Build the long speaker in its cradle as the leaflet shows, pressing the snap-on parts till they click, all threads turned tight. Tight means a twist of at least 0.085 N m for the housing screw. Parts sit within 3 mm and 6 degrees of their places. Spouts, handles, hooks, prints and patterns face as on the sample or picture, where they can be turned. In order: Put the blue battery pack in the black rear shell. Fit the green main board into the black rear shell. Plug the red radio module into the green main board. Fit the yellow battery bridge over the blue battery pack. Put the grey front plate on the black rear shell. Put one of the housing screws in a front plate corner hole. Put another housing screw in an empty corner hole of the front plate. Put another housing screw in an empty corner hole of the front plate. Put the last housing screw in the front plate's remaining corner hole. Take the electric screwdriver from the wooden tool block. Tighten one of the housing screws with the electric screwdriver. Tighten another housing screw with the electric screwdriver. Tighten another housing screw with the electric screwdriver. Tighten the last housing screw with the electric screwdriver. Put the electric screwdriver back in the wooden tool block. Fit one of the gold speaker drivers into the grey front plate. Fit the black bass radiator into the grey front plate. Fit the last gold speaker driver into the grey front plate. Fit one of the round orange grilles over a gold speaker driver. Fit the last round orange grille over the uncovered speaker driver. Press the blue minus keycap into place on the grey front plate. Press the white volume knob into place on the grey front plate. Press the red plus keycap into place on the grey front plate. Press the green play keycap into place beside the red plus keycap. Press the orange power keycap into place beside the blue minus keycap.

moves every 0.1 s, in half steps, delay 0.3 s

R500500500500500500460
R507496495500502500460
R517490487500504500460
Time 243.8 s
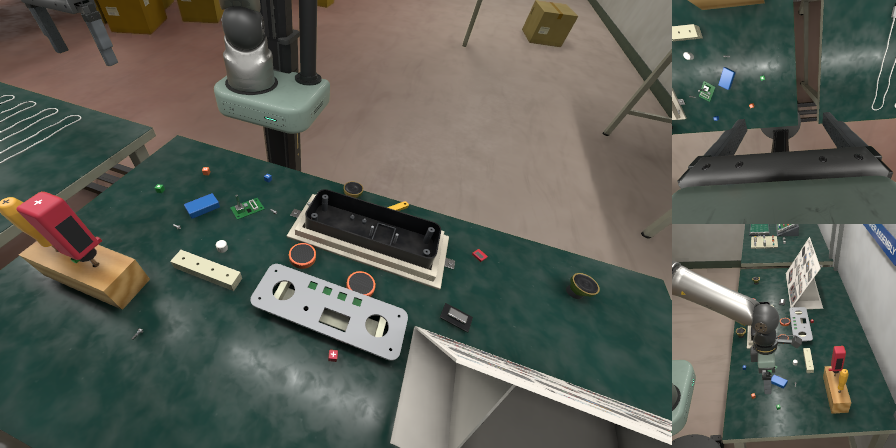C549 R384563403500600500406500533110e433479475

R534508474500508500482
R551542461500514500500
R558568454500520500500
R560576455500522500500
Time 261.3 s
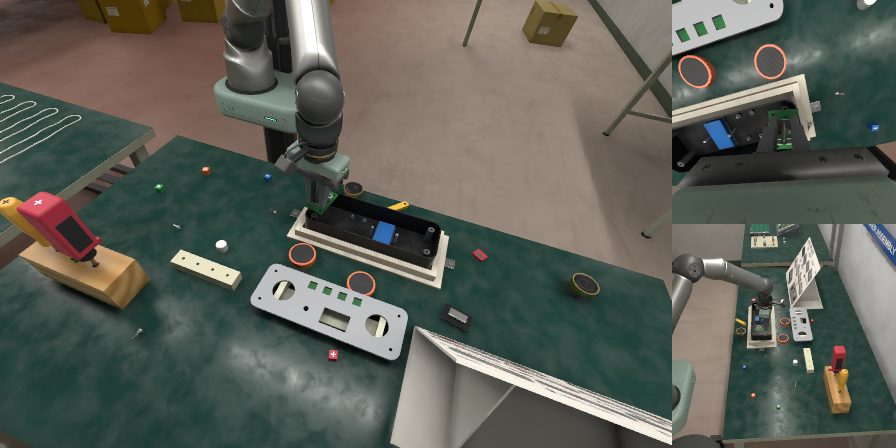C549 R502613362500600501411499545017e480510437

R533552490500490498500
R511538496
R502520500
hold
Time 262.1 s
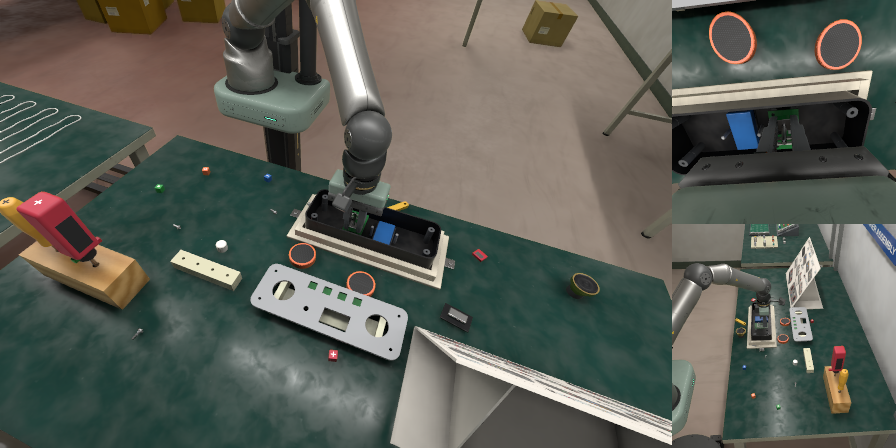C549 R517625358500600500406500534017e487522431

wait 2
R500504500
R500508500
R500510500
R500510500498498500500
R500510500
R500510500500500500500
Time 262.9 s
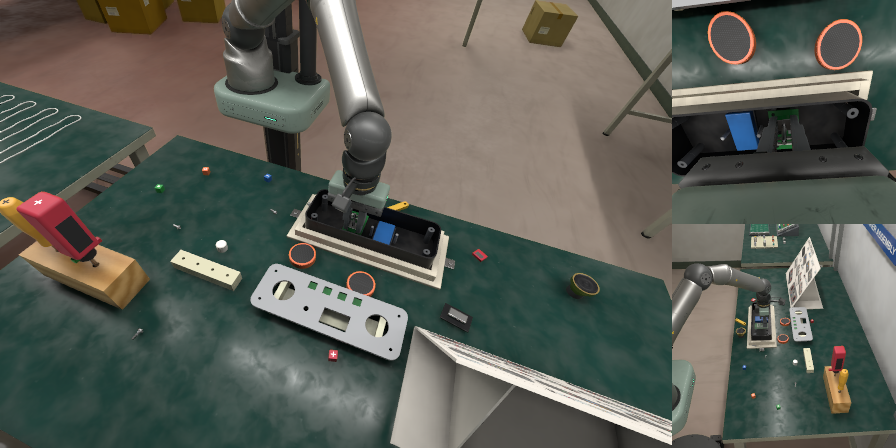C549 R517626358500600500406500534017e487523431

R500508500
R500504500
hold
hold
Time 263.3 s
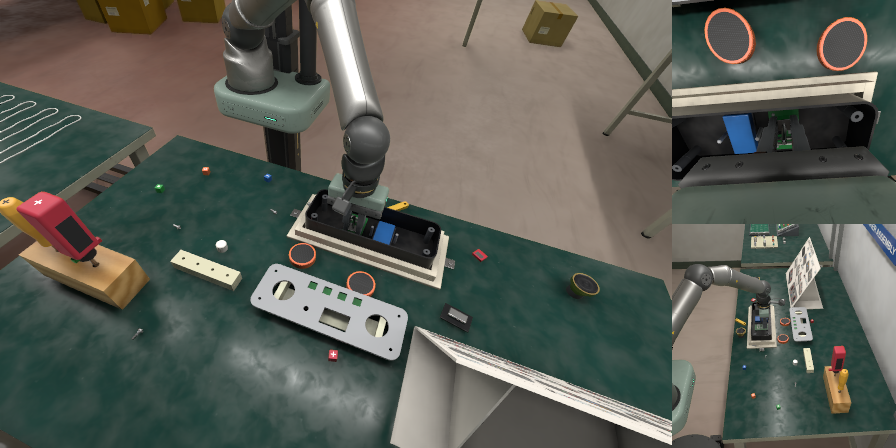C549 R517628358500600500406500534017e487523430

R500502500500500500510
R500502500500500500509
hold
hold
R500494500
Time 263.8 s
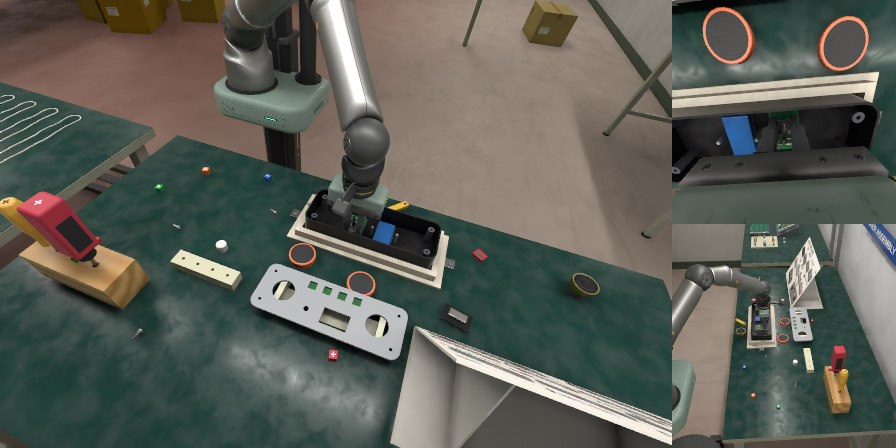C549 R517628358500600500406500534026e487523430

R500480500
R500460500
R500446500e498478518
R500444500
R502458500
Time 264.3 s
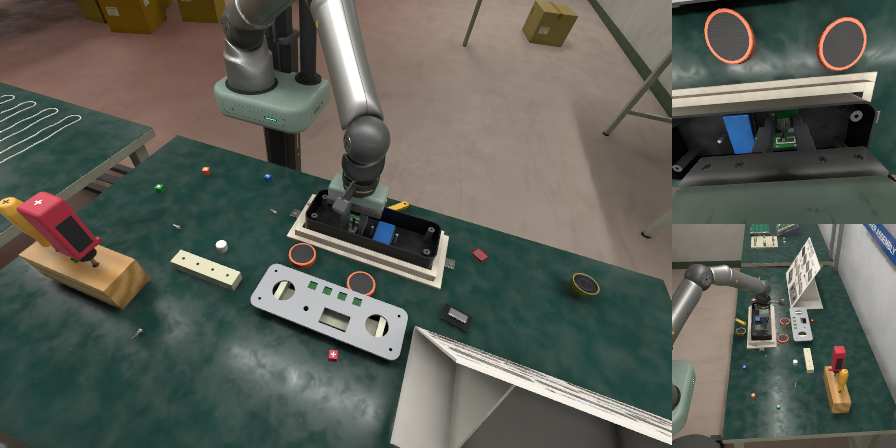C549 R517625358500600500406500534026e486521431

R500474500
hold
hold
hold
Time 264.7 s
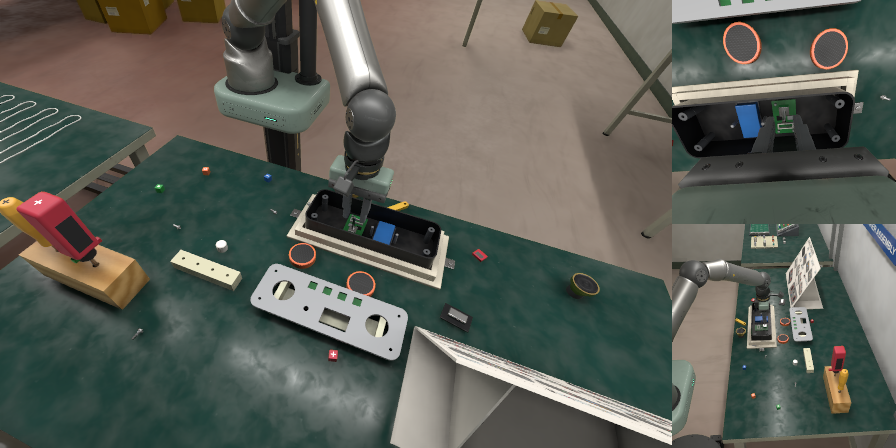C549 R517615358500600499406501534026e486517434

R500496500
R500482500e500484500
R500466500e500466500
R500454500e500456500
